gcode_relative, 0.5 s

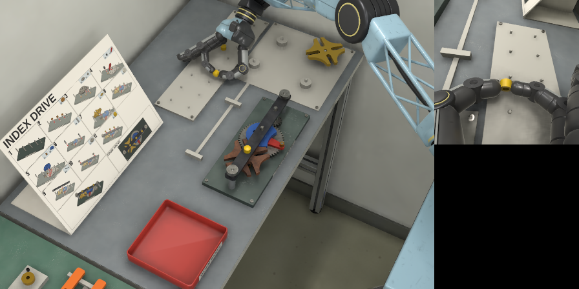R 856 -238 13, 6 81 -59, 99 2 14, 12, tips 0 -20 157, 30 109 169, 0 15 160, -30 115 165. Base. Camera 154 940 1371, 32 -54 -78, -86 -51 0

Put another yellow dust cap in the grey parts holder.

G91 G1 X-0.3 Y-2.5 Z-9.6 A0.3 B-0.4 C0.0 S0.0
